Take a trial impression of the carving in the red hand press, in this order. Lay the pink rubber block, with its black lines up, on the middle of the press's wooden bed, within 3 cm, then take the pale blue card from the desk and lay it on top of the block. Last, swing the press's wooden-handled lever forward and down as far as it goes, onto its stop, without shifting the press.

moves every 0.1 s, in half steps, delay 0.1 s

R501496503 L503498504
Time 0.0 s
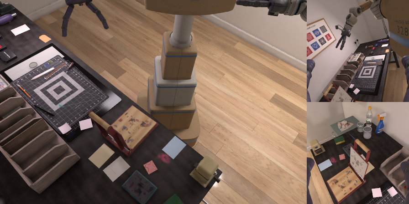C555 R446639425523555420403509478126t500426646i500574647e414595535 L579611436404507528528538588126t500575646i500426647e669629465

hold
hold
R503498504
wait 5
R500498500501500498500t500501500i500499500
R498500486504504487500t500512500i500488500
R497504470509508473500
R500510446515518456500t500510499i500490499
R500516428522528442500t500507499i500490499
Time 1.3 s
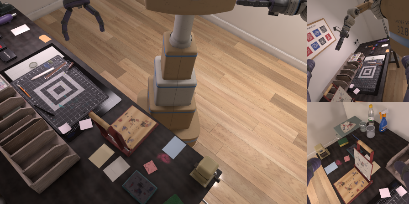C555 R445640420528556422404524483109t500437646i500562647e412596531 L579611436404507528528538588126t500575646i500426647e669629465

R505518422524538434500t500506500i500489500
R513520419524546429500t500505500i500488500
R521520423524550429500t500506500i500488498
R527518428524550429500t500507500i500490496
R531518433525550428500t500508500i500494497
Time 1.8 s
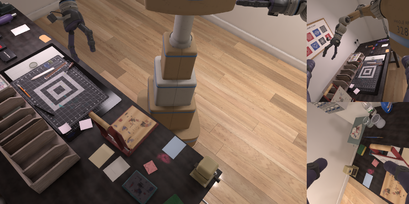C555 R448646399533554423439575526082t500447646i500545645e407604509 L578611436404507528528538588126t500575646i500426647e670629465

R531518437525548428500t500508499
R534518441525548428500t500506497
R537518445524546429500t500503500i500489498
R538518445526546426500t500501499i500500499
R539518448526546426500t500502498i500502500
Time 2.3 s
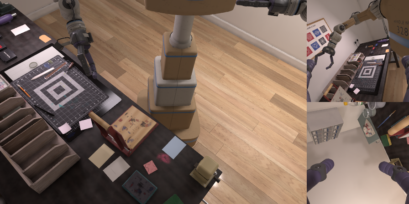C555 R457652382534551421513581557064t500456645i500536642e410612490 L579611436404507528528538588126t500575646i500426647e670629465

R540520451526546426500
R538520454526546426500e527530446
R539516457526544426500e528526449
R540518460526544426500
R539520462528544427500
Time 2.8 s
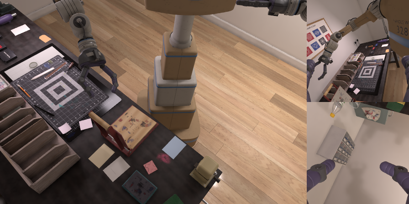C555 R467658368535547419579532552066t500458642i500540643e416620476 L579611436404507528528538588126t500575646i500426647e670629465

R539518462528544427500
R540518464526542426500
R541520467527544424500
R539518470526542426500
R541520471527542424500
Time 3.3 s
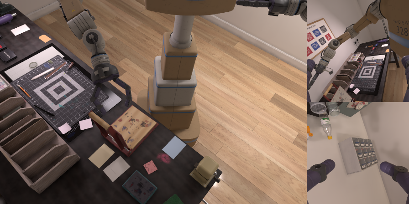C555 R478664357533544417591460515066t500458642i500541643e425630466 L579611436404507528528538588126t500575646i500426647e670629465

R540522473529542425500
R539524475529544423500
R540524478529544423500e551536474
R540526482529542425500
R538526483529542428500
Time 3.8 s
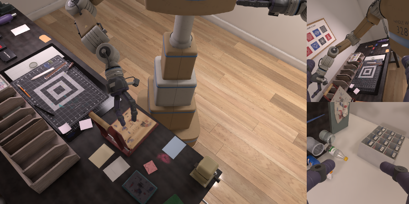C555 R488671350532544416540414470066t500458642i500541643e437641459 L579611436404507528528538588126t500575646i500426647e670629465

R538532486530544426500
R537536489531544428500
R538538492531544428500
R538540495531544428500
R535542497530546430500
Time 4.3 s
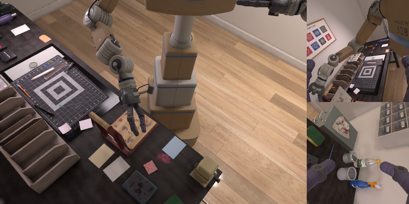C555 R499681346529548418464426444066t500458642i500541643e452651456 L579611436404507528528538588126t500575646i500426647e670629465

R534540499531546433500
R535540502533546434500
R532538503530544439500e559510494
R529536505527540446500
R521524504518532460500
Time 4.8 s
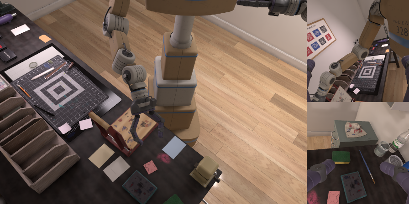C555 R508693345527555421412481456066t500458642i500541643e469658456 L579611436404507528528538588126t500575646i500426647e670629465

R513514504513522473500
R504506504507512486500
hold
hold
hold
hold
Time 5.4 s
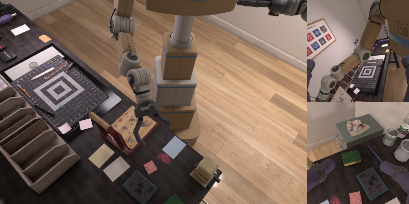C555 R510697345526557422405500468066t500458642i500541643e475659456 L579611436404507528528538588126t500575646i500426647e670629465

hold
R497492505
hold
R497494505
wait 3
R498498504 L496498503
R498504504e509504496 L496504503e496506496
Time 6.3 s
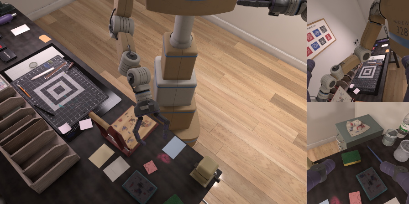C555 R510696346526557422405500468066t500458642i500541643e475660456 L579611436404507528528538588126t500575646i500426647e670629465

R498514504e514516498 L498514504e494518495
R498524504e517526497 L498524504e494528495
R499530502e517534497 L498532504e494534495
R499538502e515540496 L498540504e496542496
R498544504e514542498 L498546504e496546496
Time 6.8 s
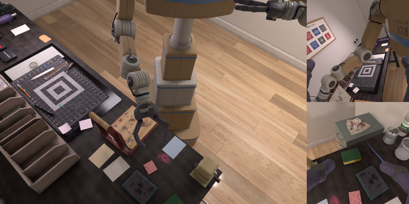C555 R510702346526558423405500468066t500458642i500541643e477666457 L579617436404507528528538588126t500575646i500426647e669635465

R498548504e514540498 L497548505e495546497
R498542504e513538497 L497544505e496542496
R500538504e511538496 L497538505e496540496
R498536504e509538496 L498536504e496538496
R498538504e507536495 L498538504e497538496
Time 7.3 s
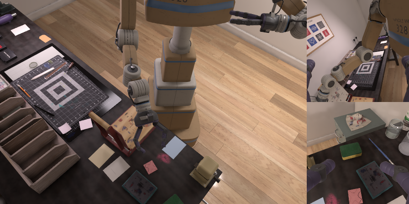C555 R510714346526557422405500468066t500458642i500541643e480678458 L579629436404507528528538588126t500575646i500426647e668648465

R498538504e507536495 L498538504e497538496
R499534502e507536495 L498536504e497536496
R499536502e507536495 L498538504e496538496
R498538504e507538495 L498538504e496540496
R498536504e506538496 L496536503e496538494
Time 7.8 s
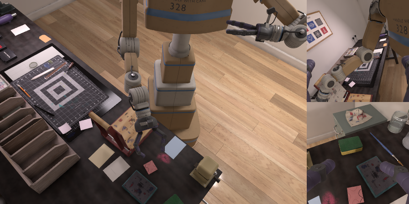C555 R510725346526557422405500468066t500458642i500541643e482689458 L579640436404507528528538588126t500575646i500426647e668659464

R498536504e506538496 L496536503e498538495
R498538504e507536495 L498538504e497540496
R498538504e507536495 L498538504e497540496
R499534502e507536495 L498536504e497538496
R499534502e507538495 L498536504e498538495
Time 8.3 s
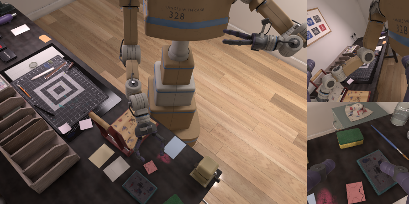C555 R510736346526557422405500468066t500458642i500541643e484700459 L579651436404507528528538588126t500575646i500426647e667670464

R498536504e504538496 L498538504e498540495
R498538504e504538496 L498538504e497540496
R498540504e506538496 L496540503e497542496
R499536502e507538495 L496536503e496540494
R499538502e507540495 L498538504e496542494
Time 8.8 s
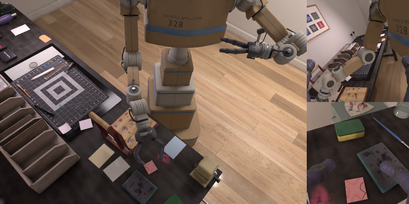C555 R510747346526557422405500468066t500458642i500541643e485712459 L579662436404507528528538588126t500575646i500426647e667682464

R498538504e507540495 L498538504e498542495
R498536504e506540496 L498538504e497540496
R498538504e507540495 L498540504e497542496
R499538502e509538496 L498538504e498542495
R499536502e509538496 L496536503e496542494
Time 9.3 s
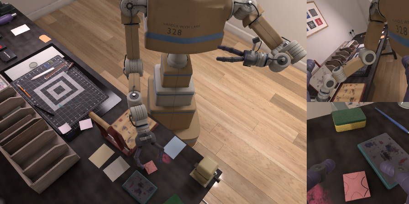C555 R510760346526557422405500468066t500458642i500541643e487726459 L579674436404507528528538588126t500575646i500426647e667696463

R499528502e509538496 L498530504e497538492
R498522504e511536496 L497522505e497534492
R498512504e511522496 L497512505e496520494
Re509506496 L498504504e497508496
hold
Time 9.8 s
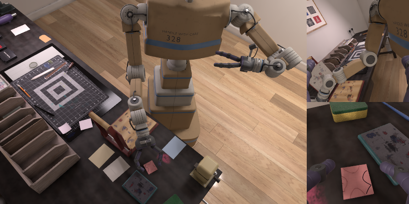C555 R510766346526557422405500468066t500458642i500541643e490734459 L579681436404507528528538588126t500575646i500426647e666703462

hold
hold
Rt500502498i500496494
R498502504t500505494i500496495
R497506505t500507499i500491499
R496508507t500500499i500499497
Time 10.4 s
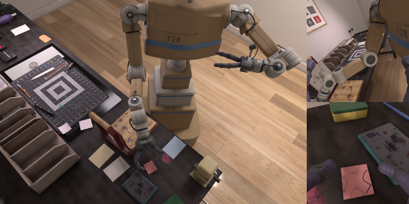C555 R510766346526557422405500468060t500461640i500537639e490734460 L579681436404507528528538588126t500575646i500426647e666704462

R498508508t500501498i500500499
R499508506t500507499i500489496
R499508506t500498500i500502499
R497508505t500499499i500501500
R497508505t500504498i500495498
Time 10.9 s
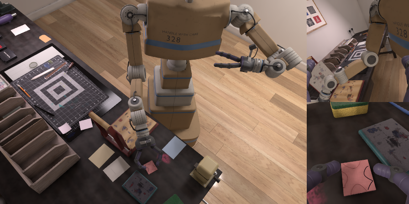C555 R510769347526557422405500468046t500467638i500529636e490735461 L579681436404507528528538588126t500575646i500426647e666704462

R497508505t500499498i500504500
R498508504
R498506504t500496499
R499504502
R499506502
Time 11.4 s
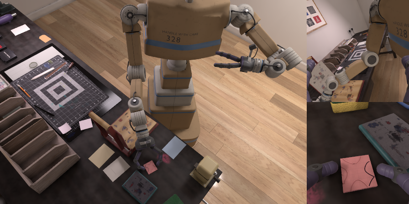C555 R510772348526557422405500468055t500464636i500535636e490735461 L579681436404507528528538588126t500575646i500426647e666704462

R499504502
R498504504
R498504504
R499506502
R499506502
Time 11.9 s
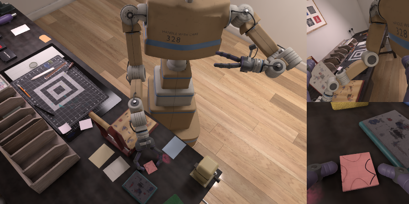C555 R510774348526557422405500468056t500463635i500536636e490735461 L579681436404507528528538588126t500575646i500426647e666704462

R498496504
hold
hold
hold
hold
hold
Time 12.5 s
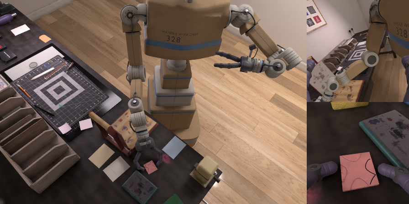C555 R510774348526557422405500468057t500463635i500536636e490735461 L579681436404507528528538588126t500575646i500426647e666704462

R497498501t500504497i500495495
Rt500506495
Ri500496495
Ri500496498
hold
Ri500495500
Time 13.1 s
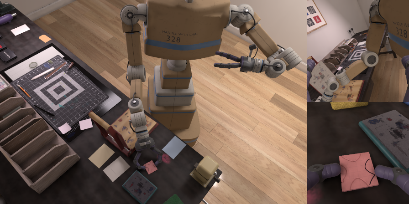C555 R510774347526557422405500468044t500469630i500530631e490735461 L579681436404507528528538588126t500575646i500426647e666704462

Rt500502500i500495500
Ri500498500
Rt500499500i500498499
Rt500502499i500494497
hold
Ri500494498
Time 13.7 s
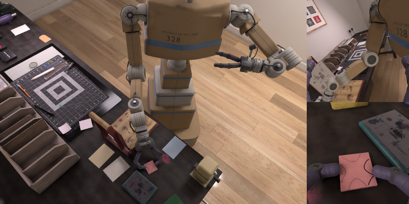C555 R510774347526557422405500468042t500468631i500527630e490735461 L579681436404507528528538588126t500575646i500426647e666704462

R501498503
Ri500495499
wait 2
R506482510
R513466520
R525458535
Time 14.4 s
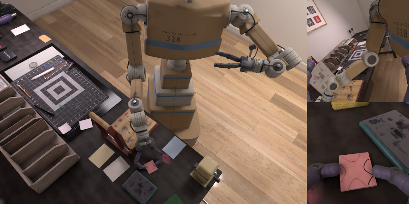C555 R510773348526558423405500468042t500468631i500526630e490736462 L579681436404507528528538588126t500575646i500426647e666704462

R533462550
R524464563t500504498e512528548
R503472571500498500500e489532553
R473484576e483532556
R451494576e489528557
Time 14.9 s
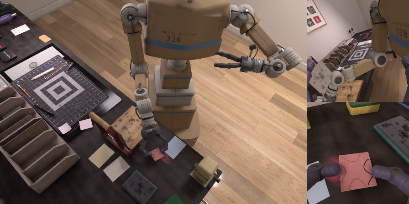C555 R516764362526557422405500468041t500469630i500526631e493743474 L579681436404507528528538588126t500575646i500426647e666704462

R438496574500498500500e497520555
R437498573500496500500e504514545
R436500575e493512537
R437500573501498498500e472512529
R435500572501496498500e462510521
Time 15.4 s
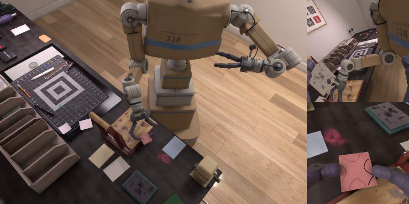C555 R501763381528557423406500466041t500469630i500527631e492749489 L579681436404507528528538588126t500575646i500426647e666704462

R437502572e453508521
R445510566e436510535
R455518554e426508546
R472524533500498500500e445504542
R486526515500498500500
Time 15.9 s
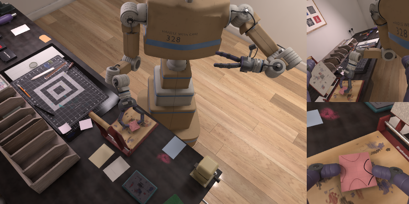C555 R487765399529557423406500465041t500469630i500527631e478751498 L579681436404507528528538588126t500575646i500426647e666704462

R496516504
R499504502
hold
hold
Rt500501499i500497499
R498496504t500501500i500499500
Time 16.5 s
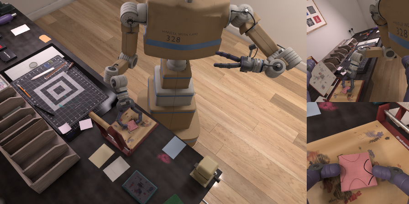C555 R485769400529557424407500464041t500469630i500526631e476752502 L579681436404507528528538588126t500575646i500426647e666703462

R499494506t500498503i500502500
R498490508t500496507i500505500
R496482507i500510505
R497472505t500498501i500508505
R499468502e465494485
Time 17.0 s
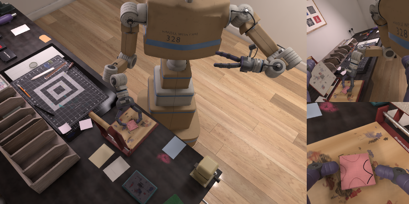C555 R485766401529557424407500464052t500465636i500533634e475751502 L579681436404507528528538588126t500575646i500426647e666704462

R500468500e453492487
R499472502t500499500e454492488
R499480502e467492490
R499488502
hold
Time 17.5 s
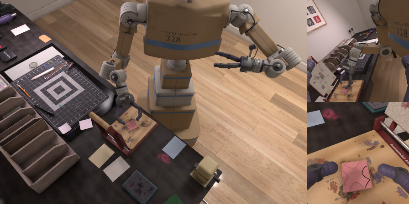C555 R485760401529558424407500464056t500464635i500536636e465750500 L579681436404507528528538588126t500575646i500426647e666704462

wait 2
Rt500498502i500502502
Rt500489507i500510507
Rt500477511i500523511
Rt500469508i500527509
Rt500474503i500522504
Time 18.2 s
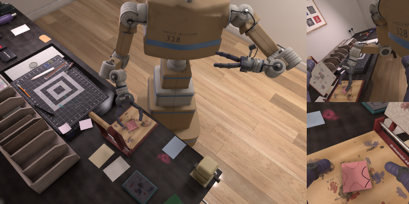C555 R485760401530558424407500464091t500446645i500554645e464750500 L579681436404507528528538588126t500575646i500426647e666703462

Ri500515500
hold
hold
Ri500501500
R504492502498498504500t500512500i500488500
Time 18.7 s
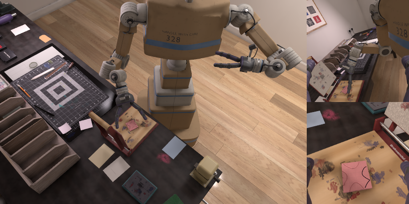C555 R485760401530558424407500464126t500425646i500574647e464750500 L579681436404507528528538588126t500575646i500426647e666703462

R509480500494494508500t500513500e478494496
R530476495491490513500t500511500i500489500e487496494
R560482492488486519500t500507499i500490499e532506494
R588486486484484523500t500505500i500489500e580516502
R601492481484484523500t500505500i500489500e607516518
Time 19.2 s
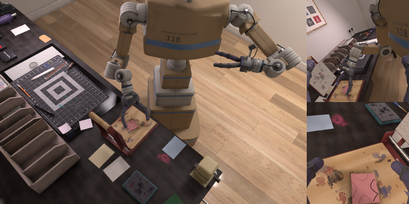C555 R494756400529555422411486457099t500441646i500557647e465749499 L579681436404507528528538588126t500575646i500426647e666703462

R605496483486486524500t500506500i500490500e605508528
R604496485486486524500t500508500i500495500
R598498487487488522500t500508500i500496500
R599500485485488521500t500499500
R602504484485488526500t500499500i500492500
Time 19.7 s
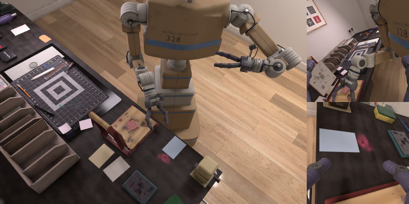C555 R522756394529551419423463448078t500451646i500546647e486751502 L579681436404507528528538588126t500575646i500426647e666704462

R603504482484488528500t500502500i500499500
R596512483484488528500t500505500
R575532488485486526500t500505500
R555552492487486527500
R528566498489490521500
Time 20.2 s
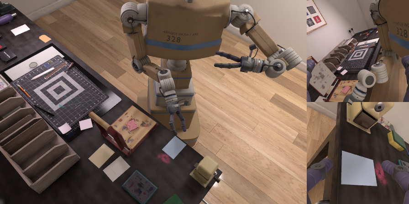C555 R547761390527547416442438447073t500454646i500544647e494749493 L579681436404507528528538588126t500575646i500426647e666704462

R511566501489492517500
R501554503494492513500
R499534502496494507500
R497516501498498504500
hold
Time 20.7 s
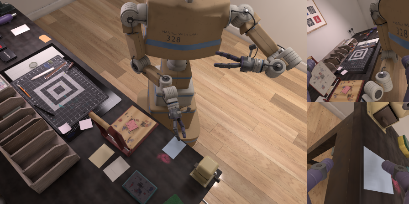C555 R549775389526544414454428448073t500455646i500544647e494749492 L579681436404507528528538588126t500575646i500426647e666704462

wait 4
R497496501
hold
hold
hold
R491506491
R482514482
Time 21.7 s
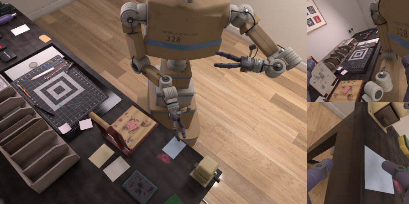C555 R549775389526545414454428448073t500455646i500544647e493749492 L579681436404507528528538588126t500575646i500426647e666704462

R482516482
R487518487
R494518495
R499516502
R507510513
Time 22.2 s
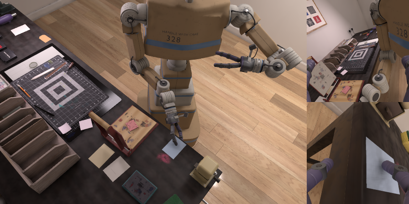C555 R546780385526545414454428448073t500455646i500544647e492749490 L579681436404507528528538588126t500575646i500426647e666704462

R514504521
R519500525i500497500
R521498526i500495500
R517494524
R514490521i500494500
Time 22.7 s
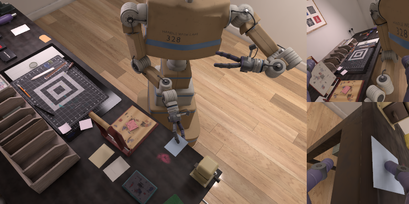C555 R550782389526544414454427448077t500455646i500548646e494749493 L579681436404507528528538588126t500575646i500426647e666704462

R507482513i500494500e501498498
R502476505
R499482502i500499500
Ri500502500
hold
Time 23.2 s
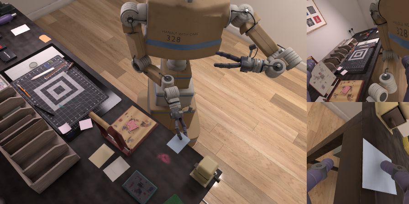C555 R552778392526545414454428448071t500455646i500542646e495749494 L579681436404507528528538588126t500575646i500426647e666703462

hold
R497496501494500504500t500505500i500495500
R496492498489500508500
R495490497485500513500t500505500i500495500
R495488497482500513500t500505500i500495500
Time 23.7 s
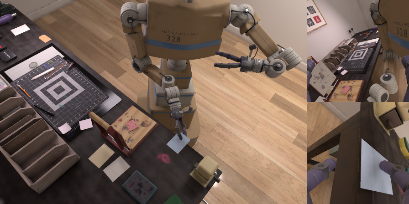C555 R552777392525541412457423452064t500459646i500540646e495749494 L579681436404507528528538588126t500575646i500426647e666703462

R495488497483502516500t500505500i500495500e500498487
R496490498483502516500t500505500i500495500e497498479
R495492497487502513500t500505500i500495500e499496484
R496492500492502507500t500505500i500495500
R497494501496500504500t500505500i500495500
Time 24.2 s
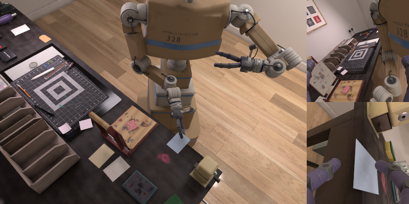C555 R551775390519532407468413464050t500467646i500533647e495749491 L579681436404507528528538588126t500575646i500426647e666703462

Rt500505500i500495500
Rt500506500i500495500
Rt500506500i500495500
Rt500506500i500495500
Rt500506500i500495500
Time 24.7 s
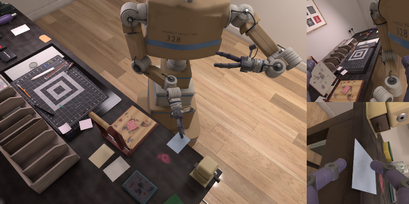C555 R551775390519531407469412465034t500476646i500526647e495748491 L579681436404507528528538588126t500575646i500426647e666703462

Rt500506500i500495500
Rt500506500i500495500
Rt500506500i500495500
Rt500506500i500495500
Rt500506500i500495500
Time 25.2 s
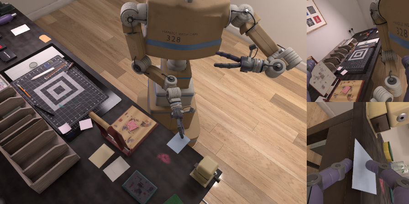C555 R551775390519531407469412465017t500485646i500519647e495748491 L579681436404507528528538588126t500575646i500426647e666703462

Rt500506500i500495500
Rt500506500i500495500
Rt500505500i500495500
Ri500495500
Ri500495500
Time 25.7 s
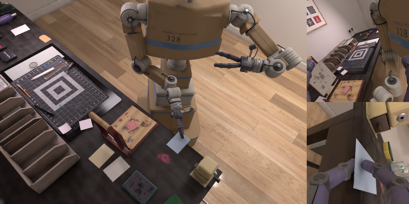C555 R551775390519531407469412465001t500494646i500512647e495748491 L579681436404507528528538588126t500575646i500426647e666703462

Rt500503499i500497499
Rt500507497i500493497
Rt500510495i500489494
Ri500488494
Rt500509496i500487494
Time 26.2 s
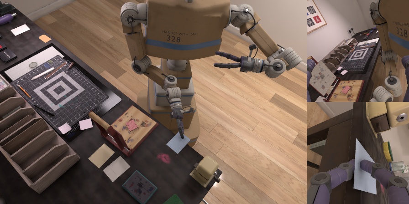C555 R551775390519531407469412465000t500496646i500510646e495748491 L579681436404507528528538588126t500575646i500426647e666703462

hold
R499494502
R499476502
R498454504
R496438503
R494428504
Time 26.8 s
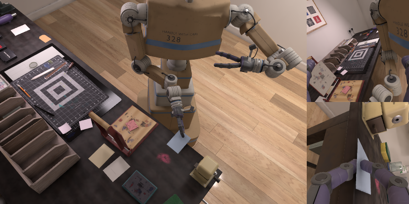C555 R551771391519531407469412465000t500497646i500510646e495749491 L579681436404507528528538588126t500575646i500426647e666703462

R481424506502498496500
R462428513503494495500e462506496
R436448521505490494500e427510504
R413470530509488491500e394508514
R400482535510486489500e364498522
